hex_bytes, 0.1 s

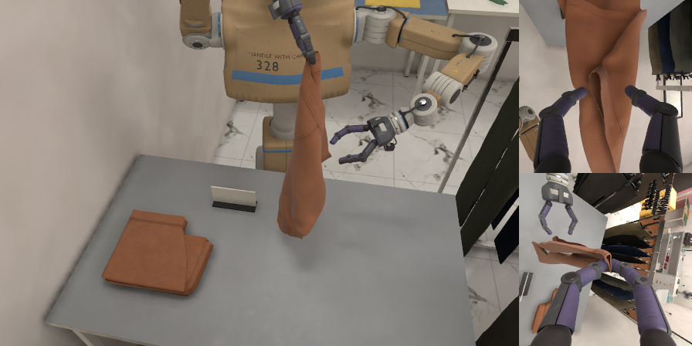R 90 486 772, 38 74 -55, 4 -61 -79, 0, tips 0 -3 146, 0 12 148. L 185 780 781, -89 42 -16, 17 0 -98, 58, tips 0 38 146, 0 -37 147. Base. Camera 1177, -3 74 67, 100 4 0

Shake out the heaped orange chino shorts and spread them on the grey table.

800800800800800800FFF8008008008008008008008008008008008008A8800800800800800800800800800
